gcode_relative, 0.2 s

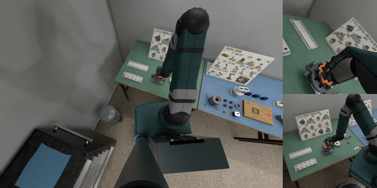R 483 -22 152, 0 0 -100, 100 -9 0, 0, tips 15 39 124, 24 53 126, 6 54 125. Base. Camera -3 169 926, 36 -2 -93, -7 -100 0

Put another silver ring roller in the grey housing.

G91 G1 X0.2 Y0.1 Z-0.9 A-0.1 B0.0 C-0.2 S0.0
